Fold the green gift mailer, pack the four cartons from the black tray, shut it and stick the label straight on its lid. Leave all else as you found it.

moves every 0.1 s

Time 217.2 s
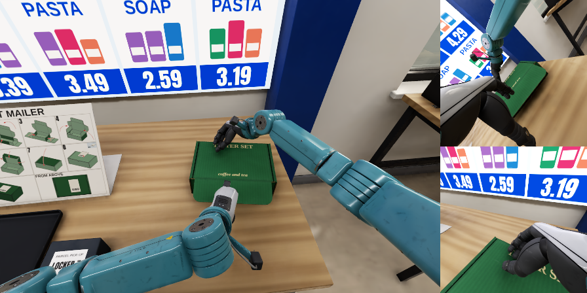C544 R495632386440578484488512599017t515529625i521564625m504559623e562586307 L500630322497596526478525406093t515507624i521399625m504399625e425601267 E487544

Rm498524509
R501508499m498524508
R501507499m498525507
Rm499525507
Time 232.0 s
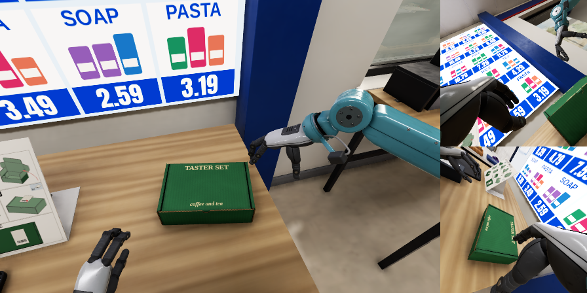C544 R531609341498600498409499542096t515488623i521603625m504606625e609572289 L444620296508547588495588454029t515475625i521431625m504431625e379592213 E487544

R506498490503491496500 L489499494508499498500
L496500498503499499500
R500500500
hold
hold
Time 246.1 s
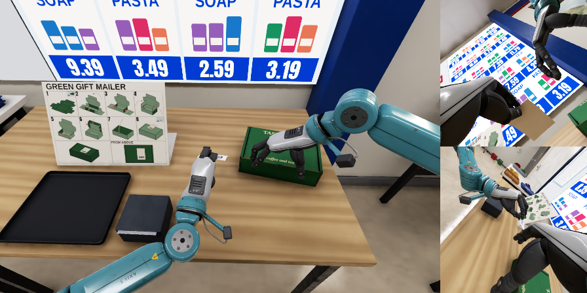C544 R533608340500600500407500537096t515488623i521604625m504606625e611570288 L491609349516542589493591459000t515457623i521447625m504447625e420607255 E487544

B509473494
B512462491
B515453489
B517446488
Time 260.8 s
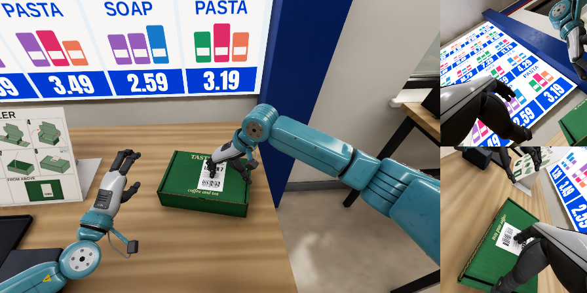C544 R503630349519598492410521539096t515488623i521604625m504606625e575583306 L439615344516542589492591458073t515497624i521409625m504409625e385594239 E487544

R496493474 L487497502
R497498478e508501497 L494498501
R498505487e504501498
R499507495 L500500500
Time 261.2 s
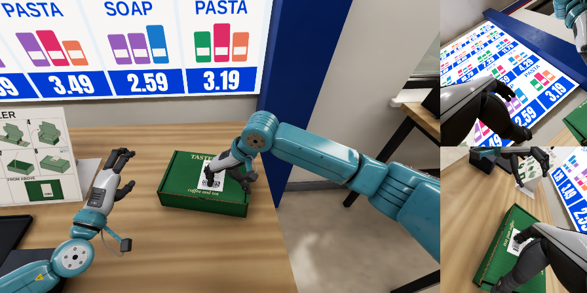C544 R502630341519598492410521539096t515488623i521604625m504606625e578584304 L437614344516542589492591459073t515497624i521409625m504409625e383592239 E487544

R499505499
hold
R504493499
R514477495m500501500
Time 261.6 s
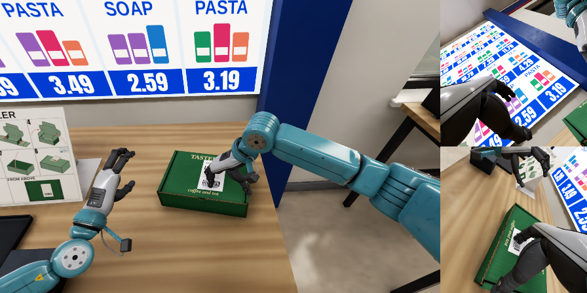C544 R503629341519598492410521539096t515488623i521604625m504606625e579584304 L437614344516542589492591459073t515497624i521409625m504409625e383592239 E487544

R525465491
R535464487
R541468485499500500500
R542469484
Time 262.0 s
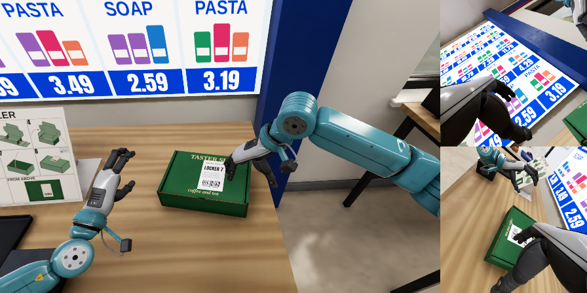C544 R518614335519598492410520539096t515488623i521604625m504606625e592577301 L437614344516542589492591459073t515497624i521409625m504409625e383592239 E487544

R535474486
R519486492
R506497498
hold
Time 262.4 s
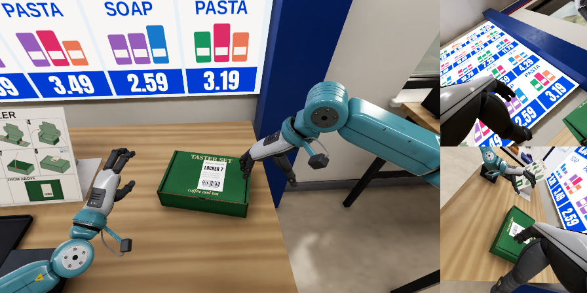C544 R526608332519598492410521539096t515488623i521604625m504606625e601573297 L437614344516542589492591459073t515497624i521409625m504409625e383592239 E487544

hold
hold
hold
hold
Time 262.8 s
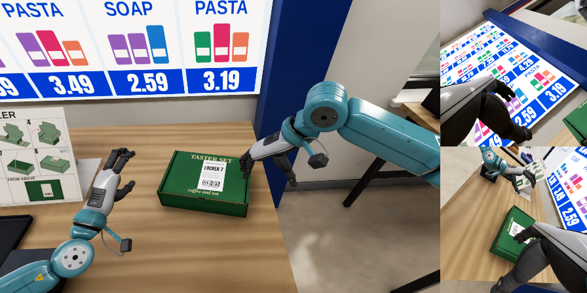C544 R526608332519598492410521539096t515488623i521604625m504606625e601573297 L437614344516542589492591459073t515497624i521409625m504409625e383592239 E487544

hold
hold
hold
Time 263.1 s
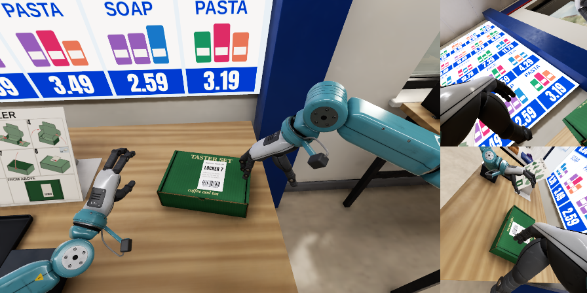C544 R526608332519598492410521539096t515488623i521604625m504606625e601573297 L437614344516542589492591459073t515497624i521409625m504409625e383592239 E487544

hold
hold
hold
hold
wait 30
done
